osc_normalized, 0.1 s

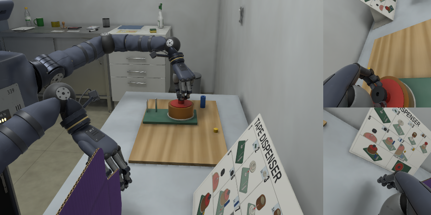R 538 -61 118, 0 0 -100, 100 0 0, 96, tips 15 -12 123, 21 106 124, 4 106 125, -13 107 122, -28 104 102. L 503 522 120, 0 0 -100, -81 59 1, 28, tips 15 -25 124, 23 -68 125, 6 -68 125, -10 -43 56, -22 -41 51. Base. Camera 918 -534 556, -40 83 -40, 90 43 -1

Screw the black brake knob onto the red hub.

[0.000, 0.000, 0.000, 0.000, 0.000, 0.000, -1.00, 0.000, 0.000, 0.000, 0.000, 0.000, 0.000, 0.000, 0.000, 0.000, 0.000, 0.000, 0.000, 0.000, 0.000, 0.000, -0.002, 0.001, 0.006, -0.002, 0.001, -0.309, 0.73, 0.000, 0.000, 0.000, 0.000, 0.000, 0.000, 0.000, 0.000, 0.000, 0.000, 0.000, 0.000, 0.000, 0.000, 0.000, 0.000, 0.000, 0.000]
